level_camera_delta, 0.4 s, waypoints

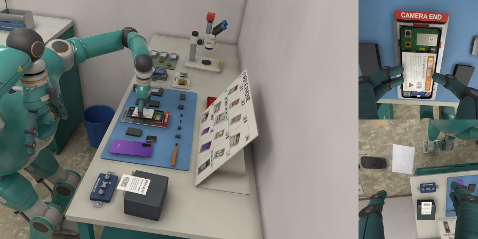R -301 507 579, 0 100 0, 15 0 99, 126, tips 0 -75 146, 12 74 147, -12 74 147. L -90 743 1011, 1 100 1, -11 1 -99, 52, tips 0 35 133, 12 -34 134, -12 -34 134. Base. Camera 782, 5 60 79, 100 -9 0

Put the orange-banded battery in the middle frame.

R500500500 L500501500500500500501t500502502i500498502m500498502
